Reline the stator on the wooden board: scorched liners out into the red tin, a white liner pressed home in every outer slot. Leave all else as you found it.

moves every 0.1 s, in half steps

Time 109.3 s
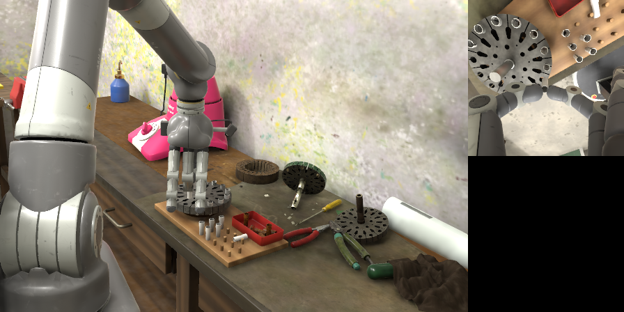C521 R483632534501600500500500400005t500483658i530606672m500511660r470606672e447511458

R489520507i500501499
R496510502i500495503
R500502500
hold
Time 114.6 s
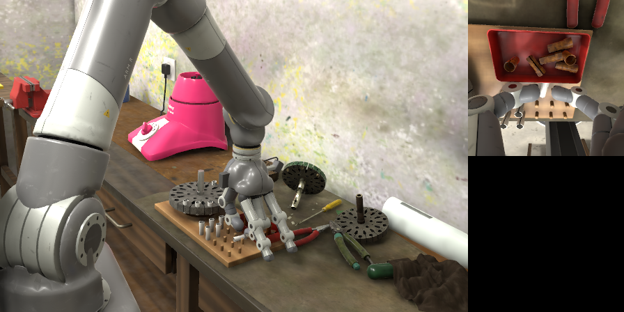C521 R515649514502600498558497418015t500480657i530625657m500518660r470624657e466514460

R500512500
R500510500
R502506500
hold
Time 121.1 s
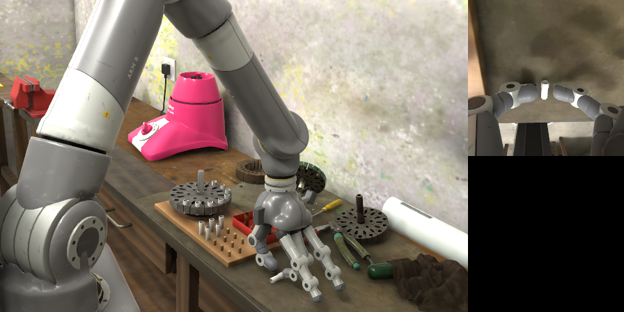C521 R533653482506599489564488424020t500477658i530624657m500520660r470624657e473512453

R504492504482502520500
R504492502478504524500
R502496504479504526500
R502500504479504526500
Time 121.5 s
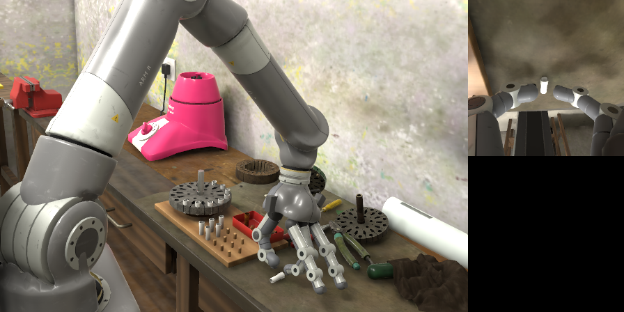C521 R533652483489596474564487424020t500477658i530624657m500520660r470624657e479519460

R504502504478504524500
R502502504480504522500
R502502502484502518500
R502502500487502513500
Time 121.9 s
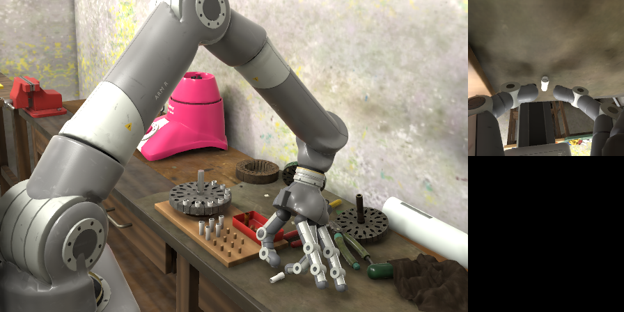C521 R533652483473588461564486425020t500477658i530624657m500520660r470624657e487529468

hold
hold
R498500500500500502500
R500500500
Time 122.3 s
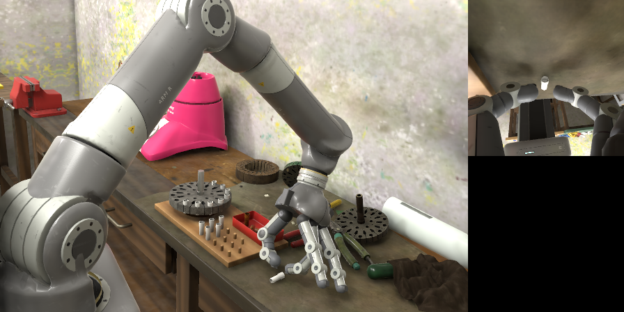C521 R533652483470586459564486425020t500477658i530624657m500520660r470624657e489532469

hold
hold
hold
R500502500
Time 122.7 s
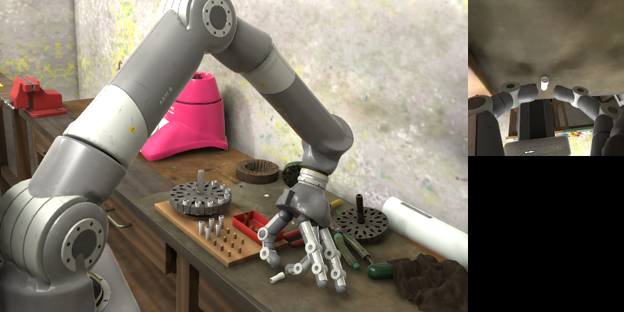C521 R533652483470586459564486425020t500477658i530624657m500520660r470624657e489532469

R500506498500502500500
R500510498
R500512498500502500500
R500512498500502500500
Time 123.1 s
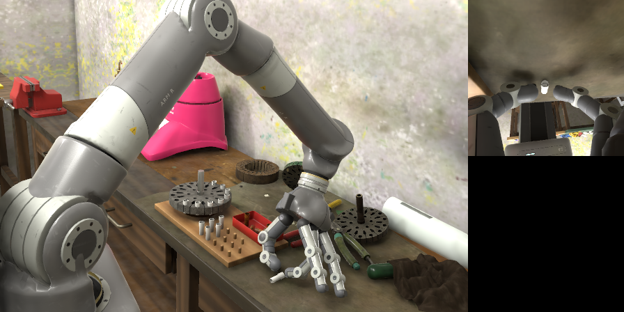C521 R533654483469586459563486424020t500477658i530624657m500520660r470624657e490533470

R500510498500502500500
hold
hold
Rt500502501m500497500
Rt500505500m500494499
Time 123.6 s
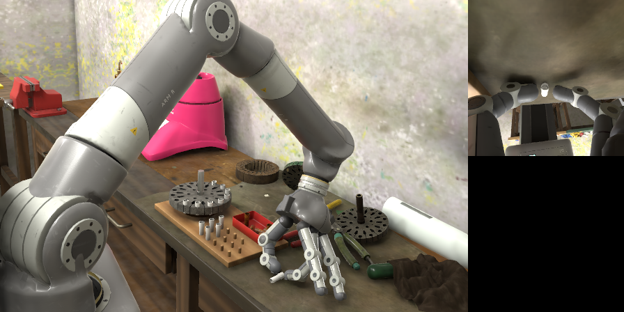C521 R533655482469586459563486423018t500478658i530624657m500519660r470624657e490533470

hold
Rt500504500m500495500
Rt500503500m500495500
Rt500503500m500495500
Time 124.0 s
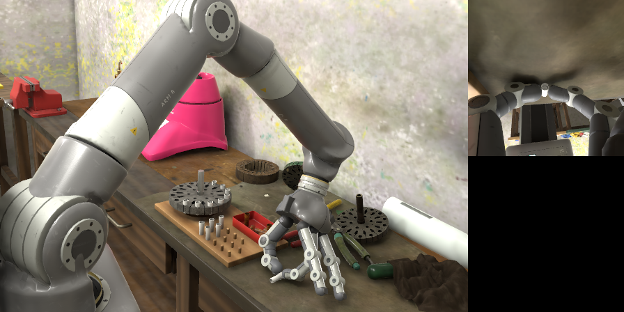C521 R533655482469586459563486423007t500482658i530624657m500512660r470624657e490533470

Rt500504500m500495500
Rt500504500m500495500
Rt500501499i500499501m500498498r500499501
Rt500502498i500495504m500495496r500494505
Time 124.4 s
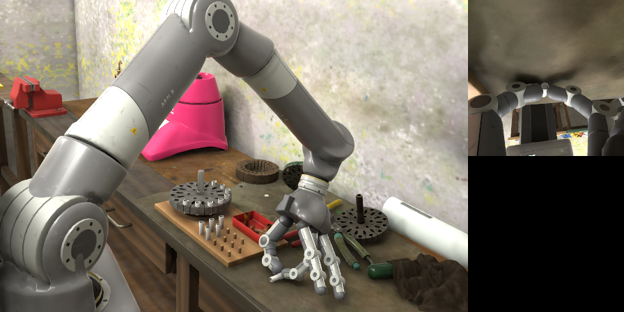C521 R533655482469586459563486423004t500483659i530624657m500511661r470624657e490533470

Rt500503497i500493506m500492495r500493506
Rt500504497i500492506r500492506
Rt500505497i500492506r500492506
Ri500492506m500492496r500492506
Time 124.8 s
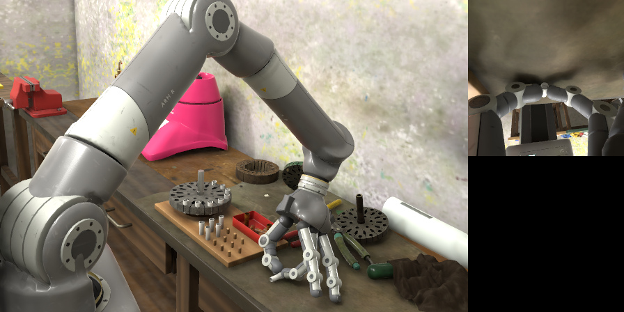C521 R533655482469586459563486423004t500483658i530614665m500511660r470614665e490533470

Ri500492505r500492505
R500500500i500492505r500492505
Ri500492505r500492505
R500498500i500492505r500492505
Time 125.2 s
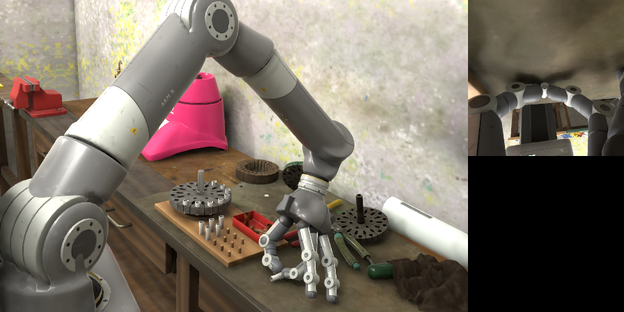C521 R533655482469586459563486423004t500483658i530609669m500511660r470604671e490533470

R500494500i500492505r500492504
R498486500i500492505r500493503
R498480500i500492504r500495502
R500468500i500493504r500496502
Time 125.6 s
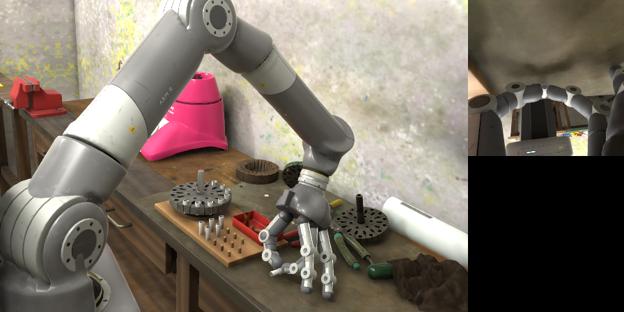C521 R533651482469586459563486423004t500483658i530599674m500511660r470596675e489532469

R502460500i500494503
R500470498t500504498m500493496
Rt500503499i500498500m500495498r500501500
Rt500502499i500504498m500496498r500505497
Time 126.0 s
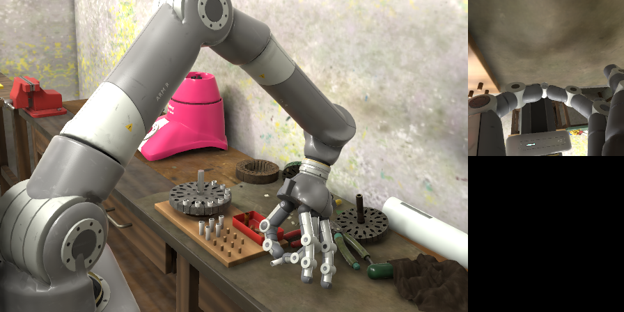C521 R533646482469586459563486423004t500483658i530595676m500511660r470595676e488529467

Ri500508496r500508496
R500498500i500509496r500509496
R498478502504500496500i500507496r500507496
R497454506507500491500
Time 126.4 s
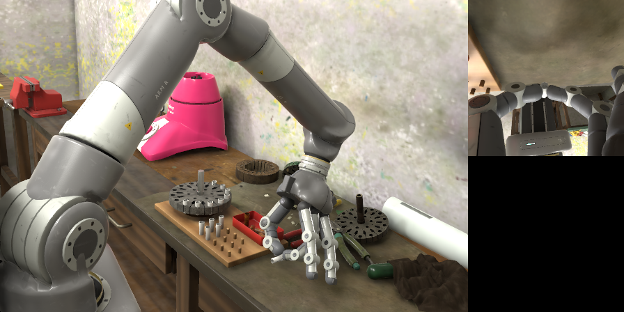C521 R533643483471587461562486423004t500483658i530604672m500511660r470604671e487527466

R491436511513496487500
R485434516517490484500i500502499r500502499
R482442518518484482500
R480456520520478482500
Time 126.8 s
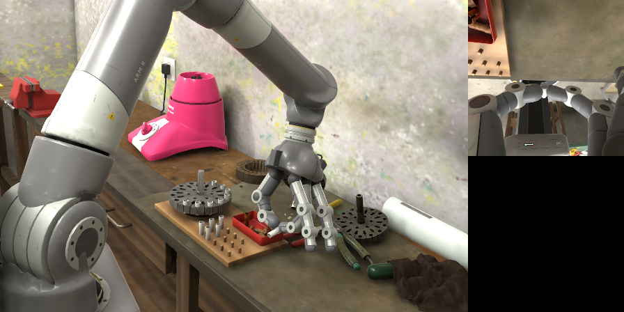C521 R530630487485594471568488427004t500483658i530607670m500511660r470607670e476515456

R480466522520474482500
R480470522520474482500t500503498m500495497
R480476524521474486500i500497501r500498501
R479486526523474490500t500504498i500494503m500494497r500495503
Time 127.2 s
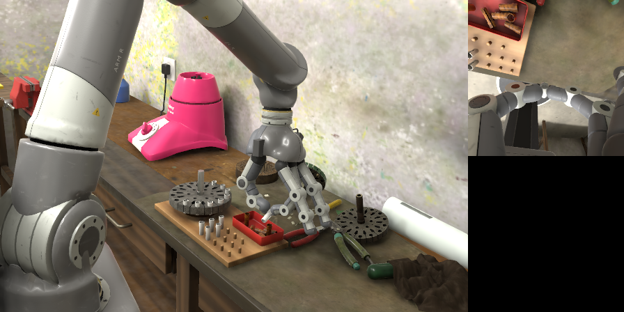C521 R526625492501599485580490441004t500483658i530605671m500511660r470606671e466506444

R477494528525472491500i500493504m500493496r500492504
R477494528525472491500t500505498i500494504m500492496r500492504
R479492528523472492500t500505497i500494503r500494503
R479494526523472492500r500496502
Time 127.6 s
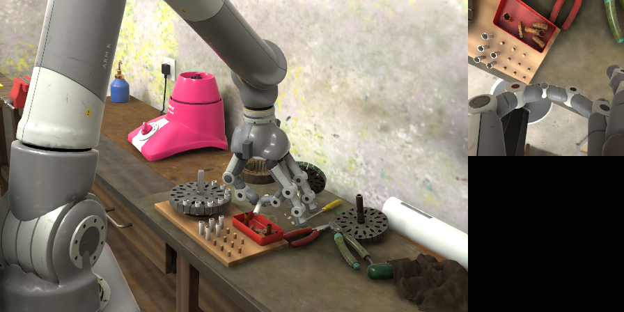C521 R521623499509600505591494458004t500483658i530597675m500511660r470597675e461501434

R479494526525474491500i500497501
R479494526525474491500
R479494528525472491500
R477496530526472495500
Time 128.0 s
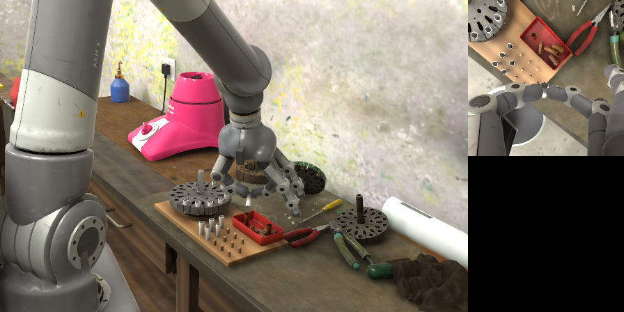C521 R516622506512596526597494477004t500483658i530595676m500511660r470596676e457499426

R477498530526472499500
R479500530526474501500
R479500530528474503500
R479500530528474503500
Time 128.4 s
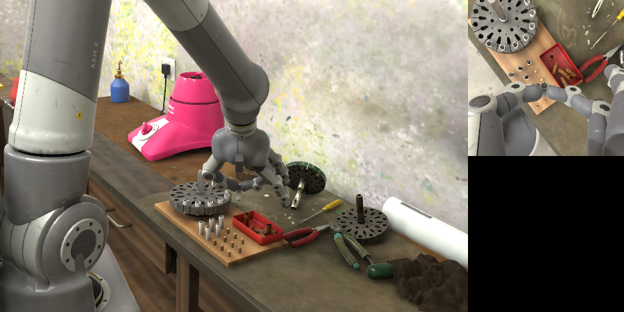C521 R511622513504589546600497497004t500483658i530595676m500511660r470596676e458498423

R479502530526476503500e524502500
R479502530526476503500
R479502532529474505500
R477504534529474505500
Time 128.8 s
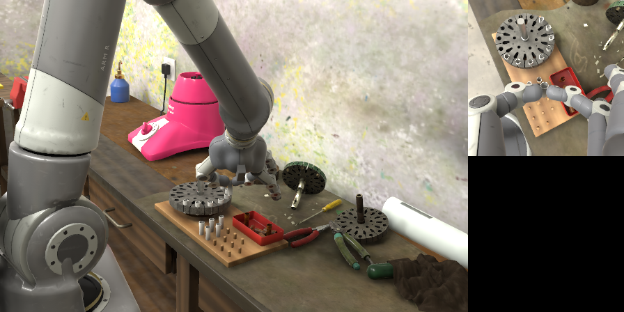C521 R506622520492579561599498516004t500483658i530595676m500511660r470596676e463499424

R476508541529476507500
R472514545531476511500
R473520547533478513500
R471522549533480513500
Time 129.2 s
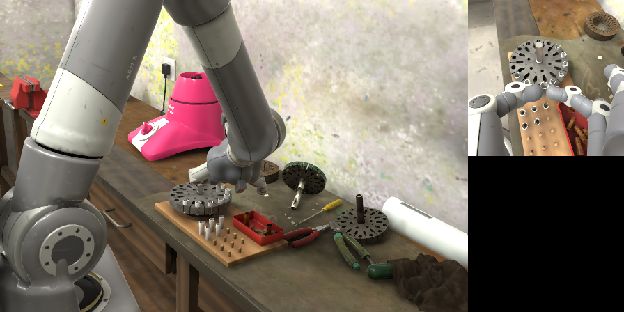C521 R499626530475562574595499532004t500483658i530595676m500511660r470596676e475504431

R473528549532482515500
R477536547532488515500
R483542536525494514500
R490542519513498509500
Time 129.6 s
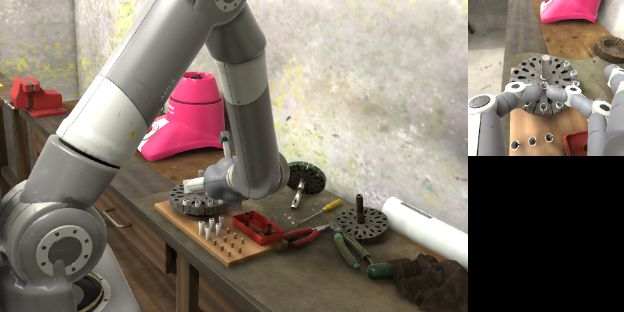C521 R494633539464545582592501540004t500483658i530595676m500511660r470596676e493515441

R497530508506500503500
R500514502i500499501m500493496r500498501
R500504498t500503498i500501500m500495497r500501500
Ri500505498m500496498r500505498
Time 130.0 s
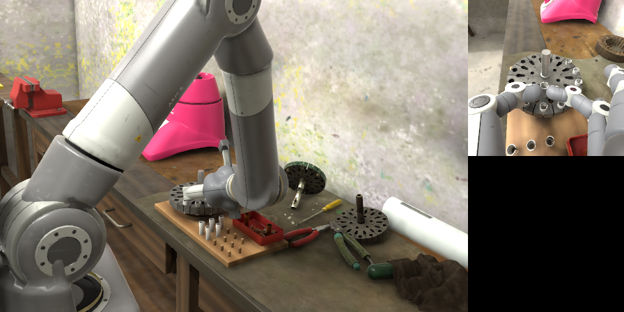C521 R494636539463543583592501540004t500483658i530596676m500511660r470596676e497519443

Ri500508496r500508496
R500500500i500508496r500508496
R500504500i500506496r500506496
R500506500
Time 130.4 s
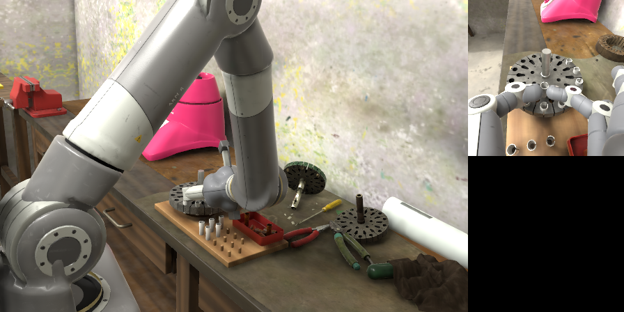C521 R494637539463543583592501540004t500483658i530604672m500511660r470605671e497519443

R500506500
Ri500502499r500502499
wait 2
Rt500501499m500498499
Rt500500501i500499500m500499500r500499500
Rt500498500m500502500
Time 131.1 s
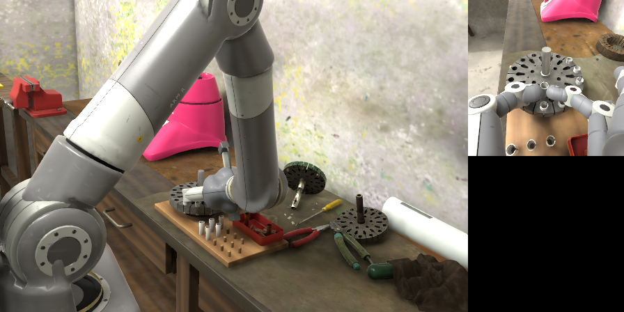C521 R494637539463543583592501540004t500483658i530606670m500511660r470607670e498519444

Rt500497500m500503500
Rt500493500i500506497m500509500r500505497
Rt500495500i500512492m500509500r500512493
Ri500514491r500514491
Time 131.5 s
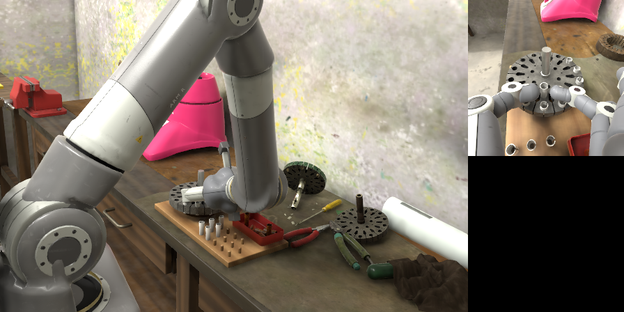C521 R494637539463543583592501540016t500478659i530611667m500518660r470612667e498519444

Ri500511492r500511492
Ri500507494r500507494
Ri500503497
Ri500505496
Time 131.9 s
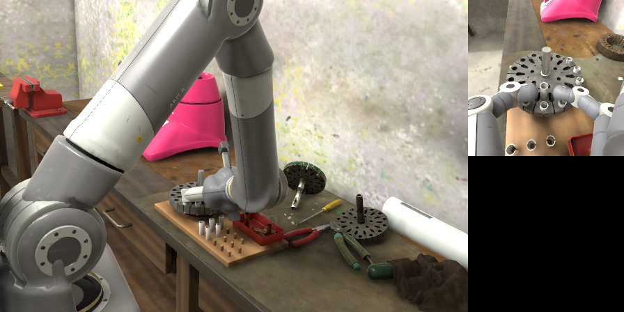C521 R494637539463543583592501540021t500477658i530620661m500521660r470623658e498519444

Rt500501500i500505496
Rr500501499
hold
R501490494498498500500
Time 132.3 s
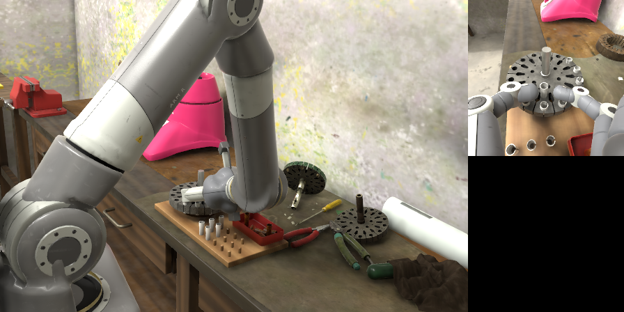C521 R494637539463543583592501540020t500477658i530624658m500521660r470624657e498519444

R505474485494498499500
R505464487487500493500i500502498
R500466496475500488500
R496474504468498485500
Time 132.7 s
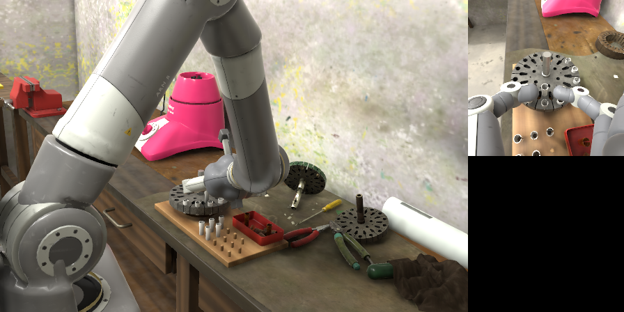C521 R495631537465553577591501540020t500477658i530623659m500521660r470625657e488512440

R499482506466498485500
R499490506466500485500
R499492506468500483500
R497490506468498485500
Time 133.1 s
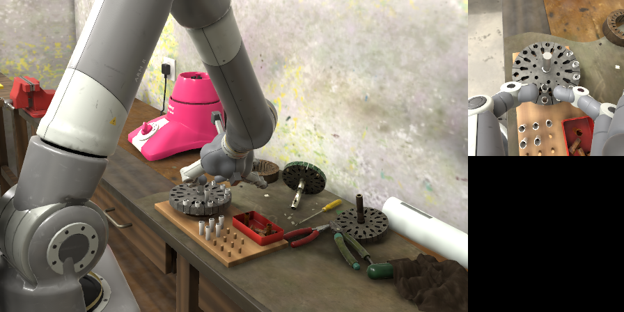C521 R494629538472574561591501541020t500477658i530623659m500521660r470625657e476506439

R497492506466500485500
R497494508466500483500
R497496506466500483500
R497502506466500485500
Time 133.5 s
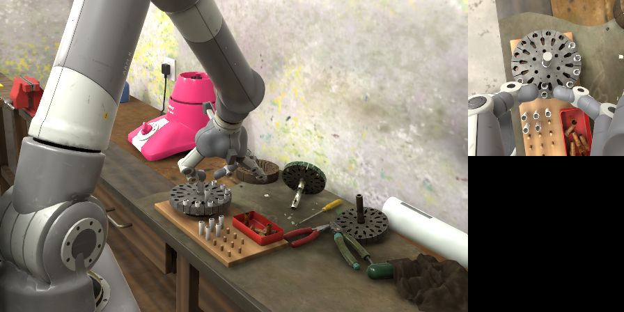C521 R494628539481589541591500541020t500477658i530623659m500521660r470625657e467505443

R497504506466498485500
R497504506466498485500
R496506504466500485500
R496506504466500485500
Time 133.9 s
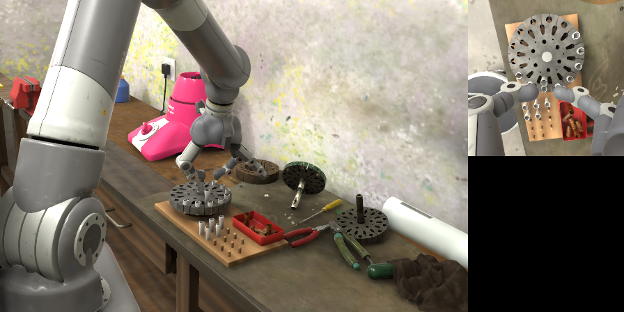C521 R494629540492598518591500542020t500477658i530623659m500521660r470625657e462509453

R496508504466498485500
R496514502475500488500
R496526500487500493500
R500526498
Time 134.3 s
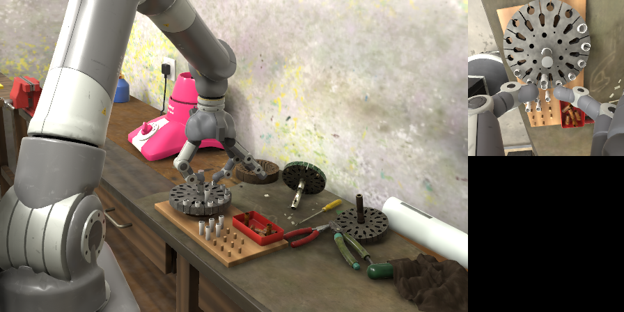C521 R494632540500600500591500542020t500477658i530623659m500521660r470625657e459513462

R500514498
hold
hold
hold
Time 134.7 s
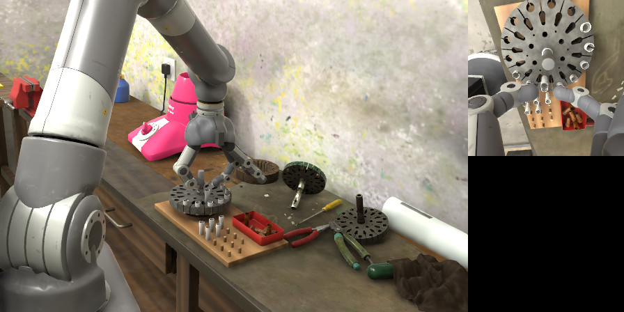C521 R494633540500600500591500542020t500477658i530623659m500521660r470625657e459514462

R498510498t500505500i500502498m500495500
R498518498
R500514498m500495500
Rt500504500m500494500
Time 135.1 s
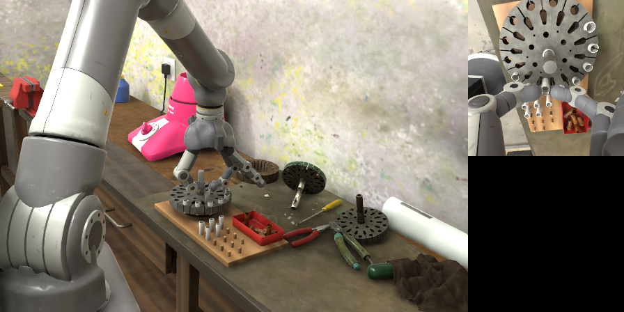C521 R493636540500600500591500542011t500482658i530622659m500516660r470625657e459515463

Rm500495500
Rt500504500m500494500
Rt500504499m500494499
R500496500t500500499m500498499
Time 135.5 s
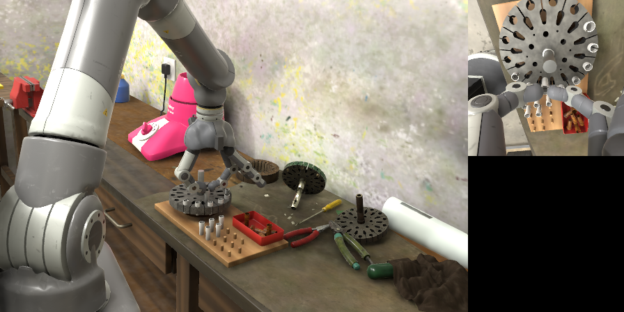C521 R493636540500600500591500542004t500484659i530622659m500512661r470625657e459514463

R498472500500498500500t500502498i500501499m500495497r500497503
R498446504500492500500t500503497i500497502m500495496r500493506
R498428518500468500500t500505497i500495504m500493496r500493506
R496426537500440500500i500494505m500492496r500492506
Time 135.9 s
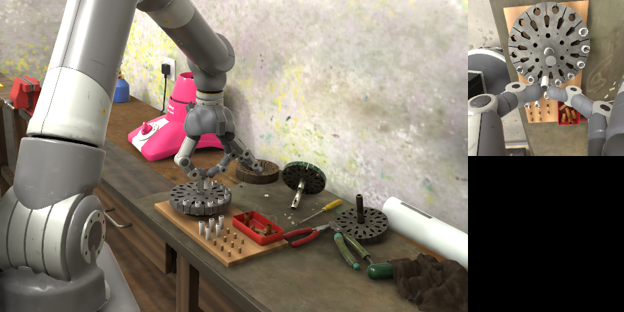C521 R493626541500600501585499552004t500484658i530616664m500511660r470619662e459512460

R493444549498420500500t500506497i500496503r500492506
R493466553498410500500i500496503r500492506
R492488557500406500500i500496503r500492505
R492502557500404500500r500492505
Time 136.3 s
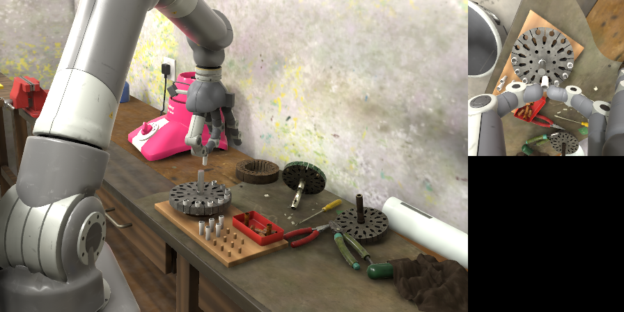C521 R491617553500600500535500594004t500484659i530611668m500511661r470610669e463516464

R492518557500404500500r500493504
R493532555500408500500i500498501r500492504
R494550545500424500500
R495562535502442500500r500494503
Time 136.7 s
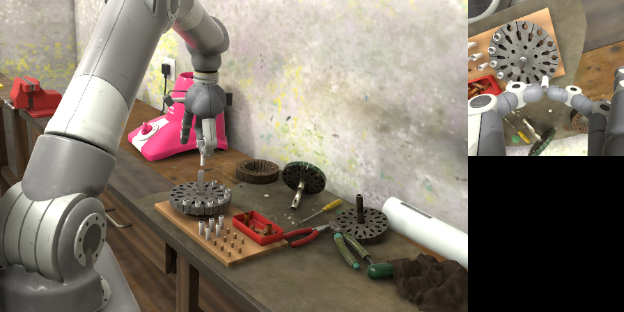C521 R490624565500600499469501595004t500484659i530607671m500511661r470600674e468525473

R498560520502466500500i500497502r500494503
R499548508502486500500e502518516
R498528500502496500500e497508508
R500512500
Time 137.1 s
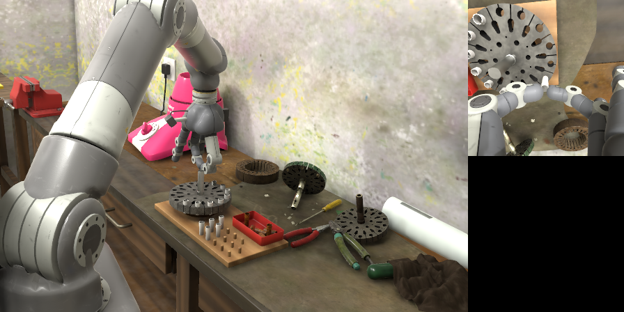C521 R489635568500600500453500588004t500484659i530605672m500511661r470595676e470530477

hold
hold
hold
hold
R502500500
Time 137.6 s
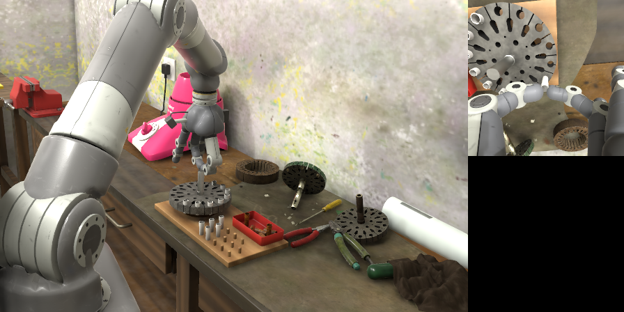C521 R489635568500600500453500589004t500484659i530605672m500511661r470595676e470530477

R504500502
R504500500
R502502500
R500504500
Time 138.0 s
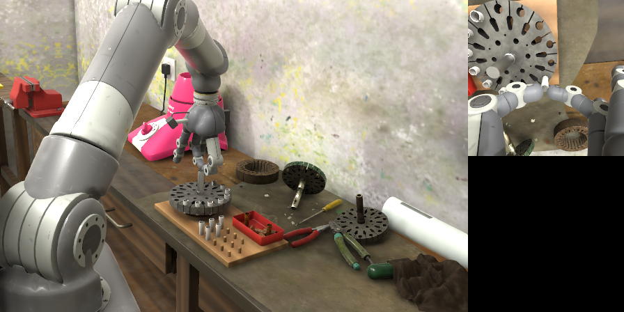C521 R490635568500600500454500589004t500484659i530605672m500511661r470595676e470530478

R500508500
R500512500
R500512498
R500512498
